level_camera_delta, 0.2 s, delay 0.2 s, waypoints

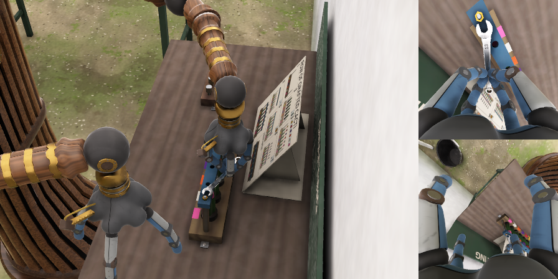R -195 948 644, 0 100 0, 17 0 99, 195, tips 0 -110 179, 109 0 179, 0 109 179, -109 0 179. L 34 1124 1009, -1 100 -1, -100 -1 -6, 5, tips 0 12 178, 14 -2 178, 2 -13 177, -13 3 177. Base. Camera 1328, -1 71 71, 100 2 0

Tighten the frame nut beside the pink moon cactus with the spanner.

R500500500500500500500 L493502484499499499495t500487492i480502487m498518488r519497488 B500500500
